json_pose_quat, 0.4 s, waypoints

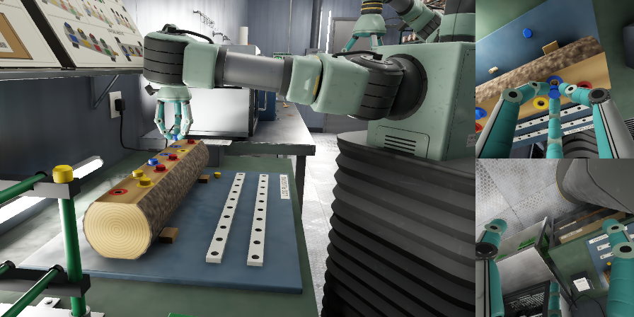R 362 -123 338, 0 0 -100, 0 100 0, 142, tips 0 -82 147, 71 41 147, -71 41 147. L 485 444 149, 0 0 -100, 88 -47 0, 15, tips 0 16 146, 14 -8 146, -13 -7 146. Base. Camera -405 731 331, 85 -46 -26, -47 -88 2
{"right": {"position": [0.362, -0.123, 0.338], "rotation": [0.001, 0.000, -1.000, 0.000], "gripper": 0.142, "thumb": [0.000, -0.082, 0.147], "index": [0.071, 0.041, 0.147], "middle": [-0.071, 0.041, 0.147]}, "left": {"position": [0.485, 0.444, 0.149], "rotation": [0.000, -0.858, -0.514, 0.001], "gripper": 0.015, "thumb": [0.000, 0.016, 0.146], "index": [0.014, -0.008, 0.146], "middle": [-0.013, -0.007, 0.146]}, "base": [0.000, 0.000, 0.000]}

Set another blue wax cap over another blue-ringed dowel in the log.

{"right": {"position": [0.362, -0.124, 0.338]}, "left": {"position": [0.484, 0.444, 0.138], "rotation": [0.001, -0.858, -0.514, 0.000], "gripper": 0.001, "thumb": [0.000, 0.008, 0.142], "index": [0.005, -0.003, 0.141], "middle": [-0.004, -0.002, 0.141]}, "base": [0.000, 0.000, -0.001]}
